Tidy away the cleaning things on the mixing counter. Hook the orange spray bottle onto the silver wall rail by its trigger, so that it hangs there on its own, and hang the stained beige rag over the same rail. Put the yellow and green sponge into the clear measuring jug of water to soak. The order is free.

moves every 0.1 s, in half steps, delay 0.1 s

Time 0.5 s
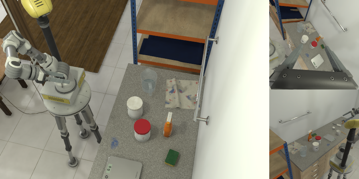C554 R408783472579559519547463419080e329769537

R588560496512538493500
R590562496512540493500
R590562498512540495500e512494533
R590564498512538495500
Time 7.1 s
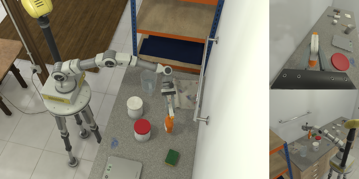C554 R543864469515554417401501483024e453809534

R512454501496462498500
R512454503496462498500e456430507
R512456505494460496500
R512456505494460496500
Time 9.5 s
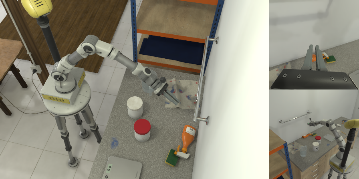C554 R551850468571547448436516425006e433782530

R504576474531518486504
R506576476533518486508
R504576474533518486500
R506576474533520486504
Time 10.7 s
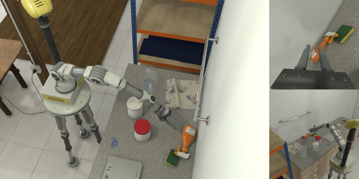C554 R555894453568558456430569482029e441811495

R506574474531518486500e487584431
R506574476533518486503e486590437
R506572476531518486500e482592445
R506568476529516486500e483590455
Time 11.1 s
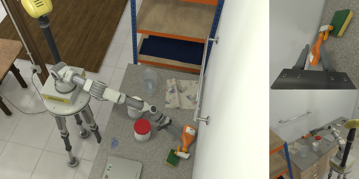C554 R556911447569561461437577511036e438829482

R505554480523512488500e486576467
R503538486515508491500e489556479
R502520494508504495500e495534488
R502508500502502498503
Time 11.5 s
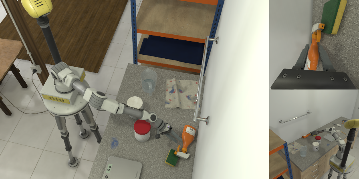C554 R557918444570562464442578522036e436841477

hold
R500500500500500500500
hold
hold
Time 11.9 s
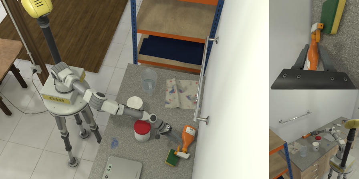C554 R557918444570561464442579522039e436842477

hold
R516514493
R533528484
R543538481
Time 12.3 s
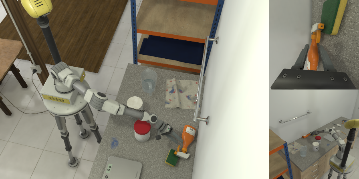C554 R560921443570562464442579522039e439846480

R541534479
R535526484
R527524486
R515516491
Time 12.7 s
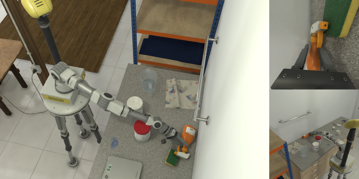C554 R567927440570562464442578522039e446862490

hold
hold
R500498500500500500496
hold
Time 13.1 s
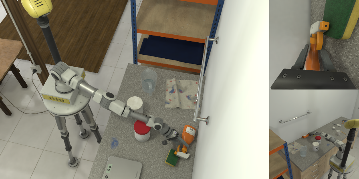C554 R568928439570562464442578522039e447865493

R500500500
R502500500500500500496
hold
R500500500500500500496
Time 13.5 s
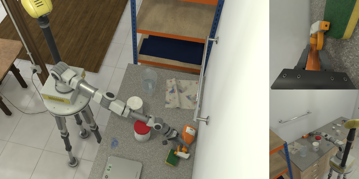C554 R568928439570562464442578522031e448865494

hold
R500500500498500500496
hold
R500500500500500500500
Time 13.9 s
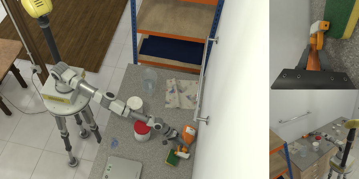C554 R568928439570562463442579522028e447865493

hold
hold
hold
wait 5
R501490508494500502500
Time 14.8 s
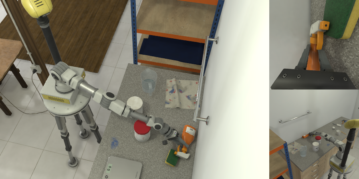C554 R568928439570562464442579522028e447865493

R499482514486502505500
R497476516482504507500
R495476514482504507500
R495474514482504507500
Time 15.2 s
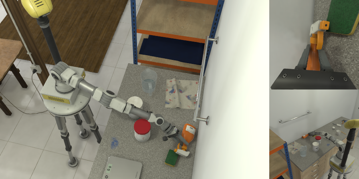C554 R567923442566560454439578514028e448856492

R495474514484504507500
R491478519486510507500
R486482525490516505500
R482490529494522502500
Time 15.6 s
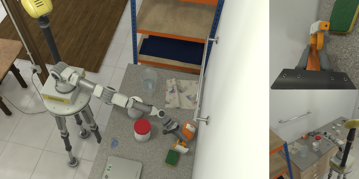C554 R565920445560558445437577512028e450849495

R478496530500526500500
R476502530502528498500
R474502530502528498500
R474504532502528500500
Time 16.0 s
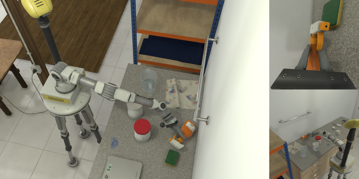C554 R561920451549557434441578523028e453846500

R476506532504528500500e509514517
R476506532504528500500
R476506530504526500500
R478510526506522496500e484574475
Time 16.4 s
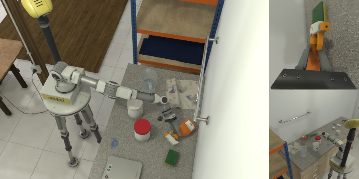C554 R555921459535559427449577538028e454850503

R479516517507518491500e478588465
R482518505507514489500e476582472
R488514503507508489500e476562478
R490516503507506489500e479558485
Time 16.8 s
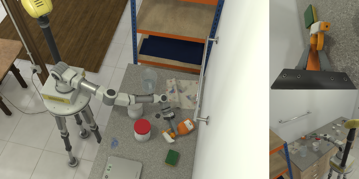C554 R553924460532560427458578546028e449866497

R490516501507506489500e481554489
R490516503507506489500e483548493
R492514503505506490500e484544497
hold
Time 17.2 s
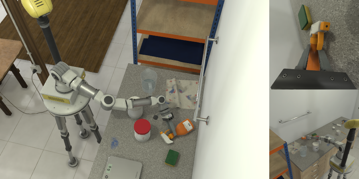C554 R551927461534561429466579552028e445876495

R498502502
hold
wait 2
R500500500502500500511
hold
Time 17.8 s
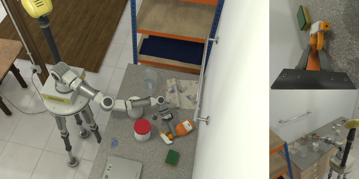C554 R551928461534561428467579552029e445877495

hold
hold
hold
hold
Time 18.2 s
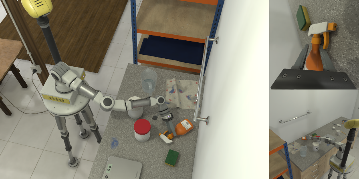C554 R551928461534562429467579553039e445877495

R495492510
R486476529
R482470533508498501500e485502479
R488474523520494505500
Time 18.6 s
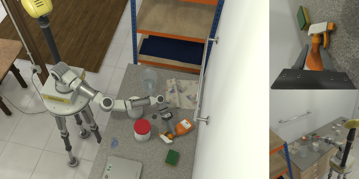C554 R549925464534562429467578553039e443877493

R492486507531492508500
R496490498535490508500
R498494496537490507503
R498496494537490507500
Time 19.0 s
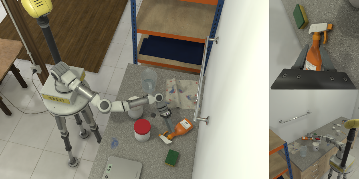C554 R547922466534579449459561567042e441874488

R498496496535492508500
R498494494535492508500
R500494496530492506500
R500496498522494502500
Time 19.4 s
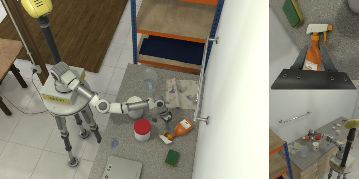C554 R547921465532589469453544576042e441870487

R500496500514496501500
hold
hold
hold
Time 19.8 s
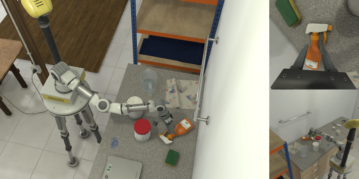C554 R547920465532592478450537579042e442869487

hold
R502518494
R507536489
R509544489
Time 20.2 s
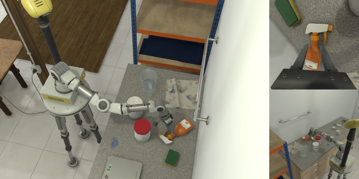C554 R548925463532592478450536579042e442870488

R511540491
R509534491
R510528493
R506514496
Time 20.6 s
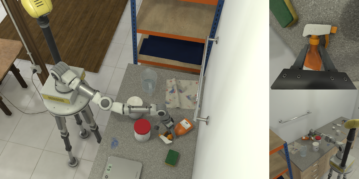C554 R549931462532592477450537579042e445870492

hold
R502504500500500500496
hold
R502504498500500500496
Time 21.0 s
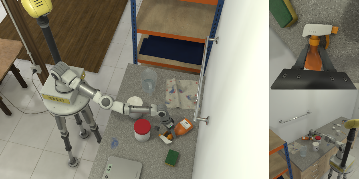C554 R550931462532592478450536579038e446870493

hold
R500500500500500500496
hold
R500500500500500500496
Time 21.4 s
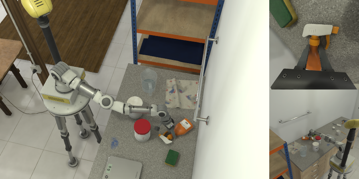C554 R550931462532592478450536579030e446870493

hold
R500500500500500500496
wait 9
R501482508496492496500
R501462514494484494500
